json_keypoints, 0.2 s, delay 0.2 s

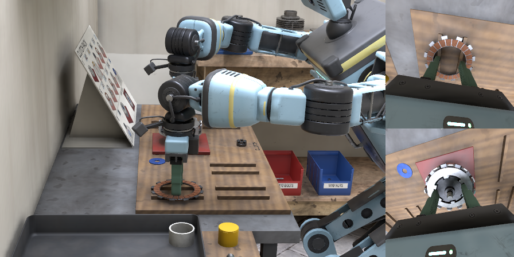R 582 57 868, 0 0 -100, -2 -100 0, 53. L 603 375 815, 0 0 -100, -11 -99 0, 45. Base. Camera 666 1685 1374, -7 -95 -31, -100 6 3
{"right": {"points": [582.0, 57.4, 987.5, 582.7, 93.7, 867.4, 581.6, 20.4, 867.6]}, "left": {"points": [602.9, 374.7, 935.3, 599.3, 342.3, 815.3, 606.4, 407.4, 815.3]}, "base": [0.0, 0.0, 0.000]}

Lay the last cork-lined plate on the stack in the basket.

{"right": {"points": [581.9, 57.5, 985.3, 582.6, 88.8, 865.2, 581.6, 25.5, 865.4]}, "left": {"points": [601.8, 374.6, 932.3, 598.3, 334.9, 812.2, 607.1, 414.8, 812.4]}, "base": [-0.2, -0.1, 0.000]}
